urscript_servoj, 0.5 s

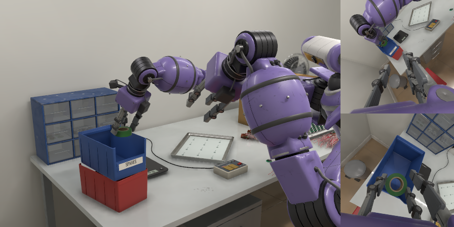R joints 126 29 -65 47 -126 98 63, 830 -37 305, 41 -33 -85, -43 -89 14, 58. L joints 71 73 21 113 103 -99 151, 542 230 460, 46 -61 -64, -88 -28 -37, 42. Torso joints 356. Camera 508 1139 687, 12 -96 -27, -99 -12 0
servoj([2.1986, 0.5085, -1.1291, 0.8223, -2.1995, 1.7032, 1.1017]) # right
rq_move(139) # right
servoj([1.2375, 1.2697, 0.3687, 1.9742, 1.7915, -1.7219, 2.6402]) # left
rq_move(171) # left
set_torso([0.356])

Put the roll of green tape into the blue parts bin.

servoj([2.1408, 0.5069, -1.1439, 0.8375, -2.2152, 1.6551, 1.1267]) # right
rq_move(171) # right
